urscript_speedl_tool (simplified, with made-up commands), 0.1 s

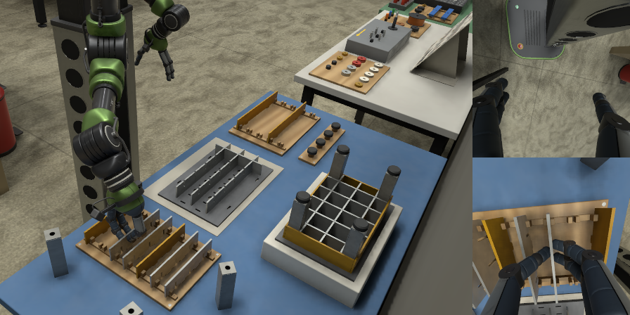R -177 769 705, 0 100 0, -84 0 55, 0, tips 0 -8 146, 12 9 147, -12 9 147. L -239 744 1513, -9 99 4, -90 -10 41, 126, tips 0 75 145, 12 -74 147, -12 -74 147. Base. Camera 822, 6 60 80, 100 -9 0

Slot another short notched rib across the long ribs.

right: speedl(in_tool([0.002, 0.002, -0.081, 0.00, 0.00, 0.00]), a=5)
right: rq_move(255)
right: set_thumb([0.000, 0.029, -0.027])
right: set_index([0.000, -0.028, -0.019])
right: set_middle([0.000, -0.031, -0.021])
left: speedl(in_tool([0.000, 0.000, 0.000, 0.00, 0.00, 0.00]), a=5)
left: rq_move(0)
left: set_thumb([0.000, 0.000, 0.000])
left: set_index([0.000, 0.000, 0.000])
left: set_middle([0.000, 0.000, 0.000])
set_base([0.000, 0.000, 0.00])
